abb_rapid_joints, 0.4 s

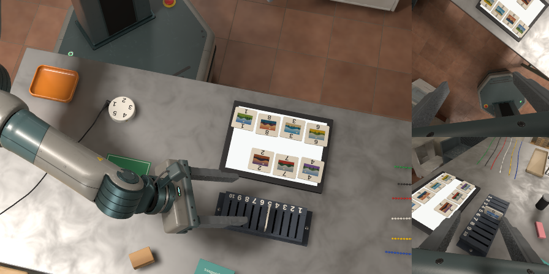R joints 72 34 -74 62 -63 51 -58, 826 -145 94, 31 74 -60, 92 -38 0, 78. L joints 93 36 -70 108 -81 109 -106, 559 171 273, 0 0 -100, 0 -100 0, 128. Torso joints 731. Camera 1091 -371 1248, -33 20 -92, 54 84 -1
T_ROB_R: MoveAbsJ [71.6,34.1,-74.1,61.9,-63.1,51.2,-58.3], vmax, fine, tool0;
T_ROB_R: g_MoveTo 78.2;
T_ROB_L: MoveAbsJ [93.1,35.9,-70.5,107.7,-80.8,109.4,-106.2], vmax, fine, tool0;
T_ROB_L: g_MoveTo 128.0;
Set_torso [731.2];

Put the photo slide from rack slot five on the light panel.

T_ROB_R: MoveAbsJ [69.6,37.5,-85.8,74.7,-76.4,14.8,-29.9], vmax, fine, tool0;
T_ROB_L: MoveAbsJ [93.2,35.9,-70.5,107.6,-80.8,109.4,-106.3], vmax, fine, tool0;
